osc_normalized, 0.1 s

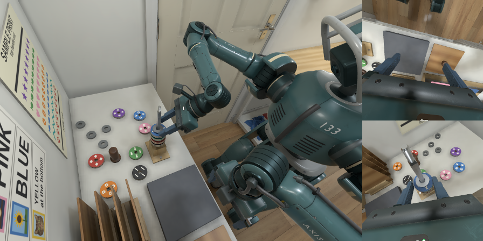R 496 -197 165, 66 -25 -71, -34 -94 1, 48. L 435 84 167, 0 0 -100, 0 100 0, 110. Base. Camera 646 120 637, -36 -52 -77, -90 43 13

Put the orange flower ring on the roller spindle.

[-0.072, -0.026, 0.011, -0.002, -0.010, 0.077, 0.13, 0.000, 0.000, 0.000, 0.000, 0.000, 0.000, -1.00, 0.000, 0.000, 0.000]
